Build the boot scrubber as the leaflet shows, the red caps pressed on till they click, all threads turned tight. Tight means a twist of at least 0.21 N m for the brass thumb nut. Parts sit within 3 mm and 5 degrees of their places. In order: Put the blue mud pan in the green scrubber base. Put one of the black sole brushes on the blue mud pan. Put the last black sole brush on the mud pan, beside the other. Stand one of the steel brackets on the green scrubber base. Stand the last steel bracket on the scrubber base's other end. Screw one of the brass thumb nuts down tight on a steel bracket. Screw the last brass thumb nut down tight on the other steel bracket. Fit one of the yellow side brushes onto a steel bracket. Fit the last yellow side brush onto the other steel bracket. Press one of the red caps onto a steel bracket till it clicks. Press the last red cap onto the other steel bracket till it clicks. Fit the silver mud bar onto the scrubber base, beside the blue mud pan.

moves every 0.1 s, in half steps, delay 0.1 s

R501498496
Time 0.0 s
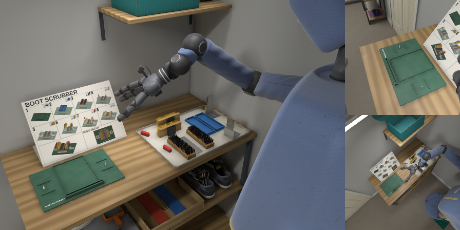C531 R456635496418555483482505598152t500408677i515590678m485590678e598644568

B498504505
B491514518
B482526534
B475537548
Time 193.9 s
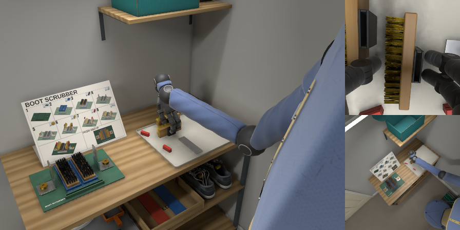C531 R500710579512599506560498420059t500459677i515540678m485540678e582668486

Rt500505500m500495500
Rt500505500i500496500m500494500
Rt500505500i500496500m500494500
Rt500501499i500500501m500499499
Rt500511497i500493499m500492498
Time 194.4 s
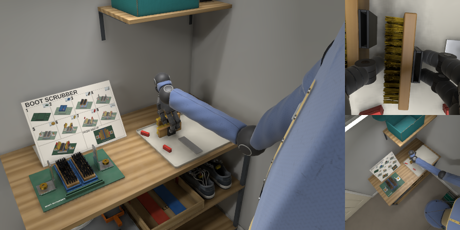C531 R500710579512599506560498420050t500463677i515536678m485535679e582668486

Rt500521493i500485496m500484495
Rt500528491i500479494m500478494
Rm500478494
Rt500527491i500479494m500477494
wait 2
R501468494502498502500
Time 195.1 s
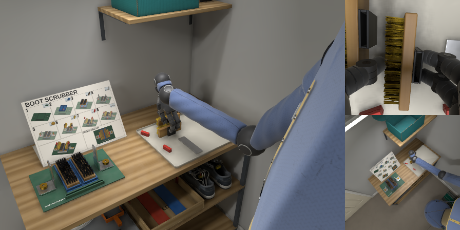C531 R500711579512599506560498420047t500465676i515535678m485535678e582668486

R497438490504496502500
R481424475510488503500
R459426459512478503500
R444442445514472504500
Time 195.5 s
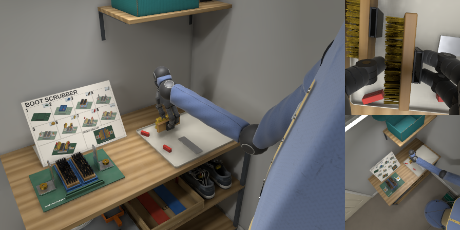C531 R495697575509599513567504426047t500465676i515535678m485535678e585668488

R437456440514468504500
R435466437514466504500
R437468438513466506500
R438470436511466505500
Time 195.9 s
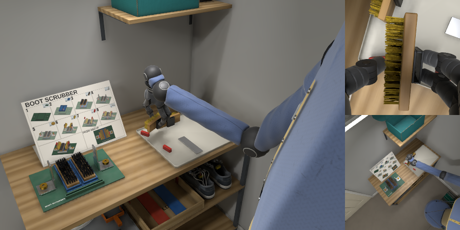C531 R481689562501597526583513445047t500465676i515535678m485534678e585670485

R436470435509466505500
R432468435509466507500
R434470435507464507500
R432472433503464504500
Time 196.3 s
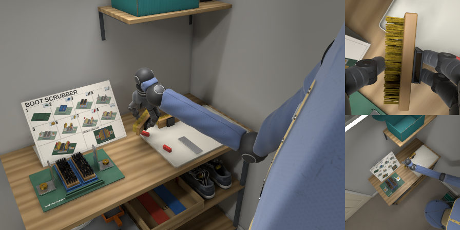C531 R467684549490595531593520469047t500465676i515535678m485535678e580672478

R432474435502464502500
R431478437500464500500
R433480437498464498500
R433480437499464496500
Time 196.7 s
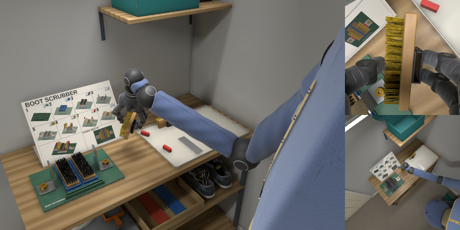C531 R452679536482595527598520495047t500465676i515535678m485535678e569673470

R435480439497464494500
R435484437495464491500
R435486439495464489500
R435486441498466488500e429478471
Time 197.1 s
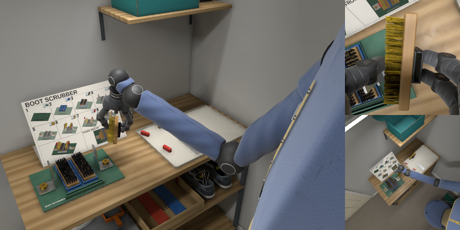C531 R437677523482596520597513521047t500465676i515535678m485535678e556671464

R439486442498468488500
R439488442498468488500
R442488446498468488500
R449492453499472490500
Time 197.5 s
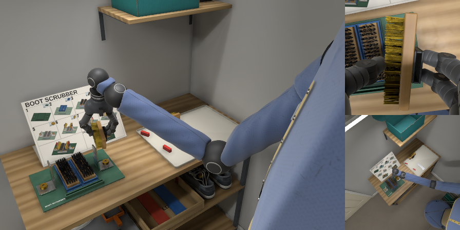C531 R424675511488598515590504544047t500465676i515535678m485535678e542665459

R457496460499476490500
R472508470499484492500
R481514477499490494500
R491512489499494496500
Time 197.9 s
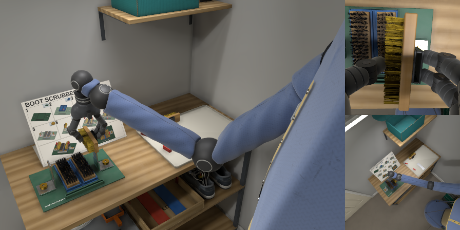C531 R417677505493599513583498555047t500465676i515535678m485534678e536662457

hold
hold
R502496496
hold
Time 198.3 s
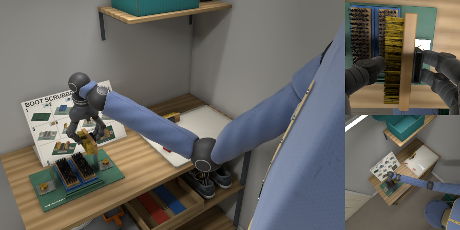C531 R417678504494599512582498557047t500465676i515535678m485534678e535661456

hold
R500498498502502500500
R500504498
R502506498502502498500
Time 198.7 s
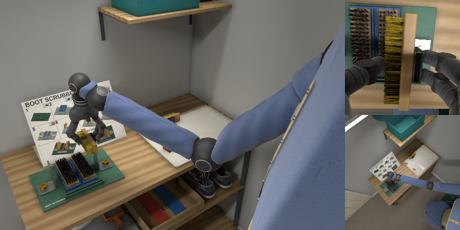C531 R416678505494599513583498556047t500465676i515535678m485534678e535662457

R502506498
R500506498
R501506496
R501506496
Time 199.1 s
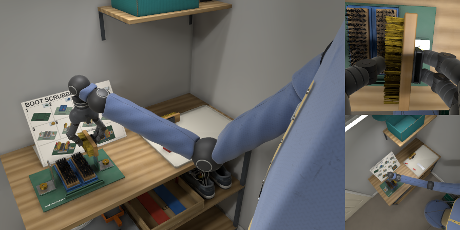C531 R417680505495599514583497555047t500465676i515535678m485534678e536662457

R501506496
R501504496
hold
R500498498
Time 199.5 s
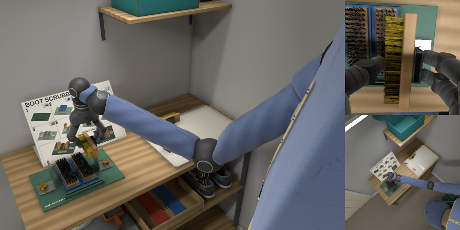C531 R417682505495599514583497555047t500465676i515535678m485534678e536662457

hold
hold
R501510496
R502524496
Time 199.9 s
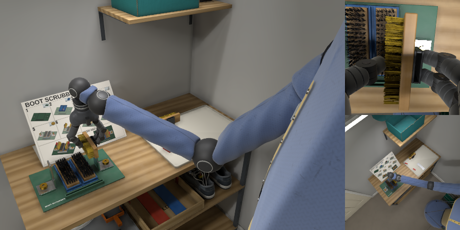C531 R416683505495599514583497555047t500465676i515535678m485534678e537662457

R502534496
R500534498
R501536496
R501536496t500526492i500478494
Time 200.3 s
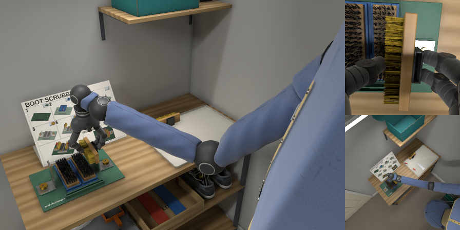C531 R417691505495599514583497555047t500465676i515535678m485534678e538664455

R502530496
R502522498
R500510498
hold
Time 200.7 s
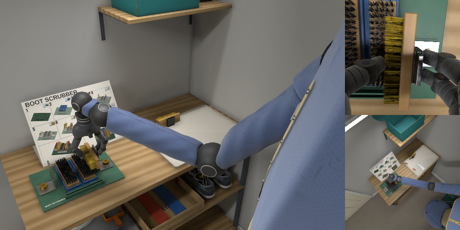C531 R416697505495599514583497555047t500465676i515534678m485534678e539665454

hold
Rt500520494i500484495m500483496
R500496498t500507499i500494499m500494499
Rt500499500i500501500m500501500
R502494496t500498500i500502500m500502500
Rt500497500i500503500m500503500
Rt500497500i500504500m500504500
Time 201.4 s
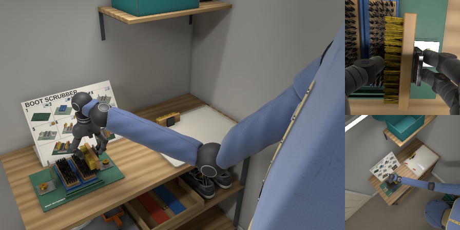C531 R417697504495599514583497555052t500462676i515537678m485537678e540665454

R500492498t500488500i500511500m500511500
R500486498t500490500i500509500
R500464500502498500500i500507500
R505442507502496500500
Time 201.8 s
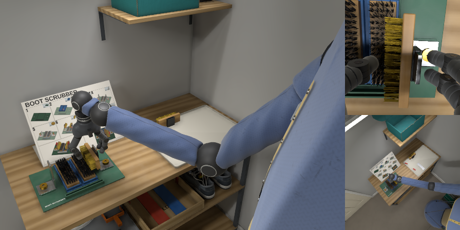C531 R417693505494599514583497556072t500452676i515546678m485547678e539665455

R521436529502486502500
R540448553502476502500
R549468573504468502500
R554486581505464505500e520514499
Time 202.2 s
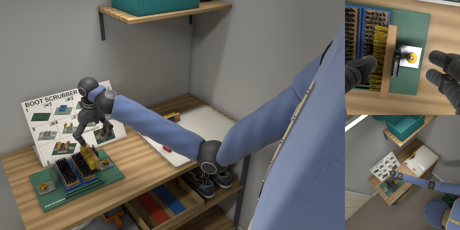C531 R424683516490598515573497568073t500451676i515547678m485547678e542666458

R554496583505464505500
R554498583505464505500
R554496581503464504500
R556498582503462504500
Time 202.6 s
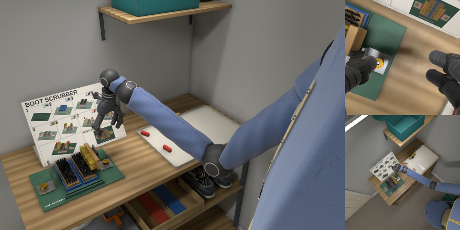C531 R435683534482597513552498586073t500451676i515547678m485547678e545669456

R556500580505464507500
R559502578505464507500
R563502576503464504500
R565504577503464504500
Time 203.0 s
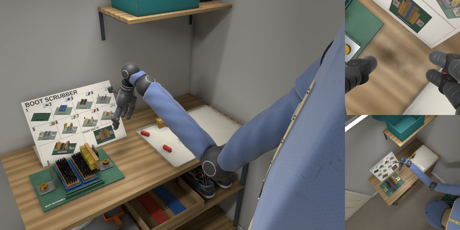C531 R448684552474596509526498597073t500451676i515547678m485547678e544668454

R565508575503464506500
R567510573501464506500
R570512571501464504500
R570512569501464504500
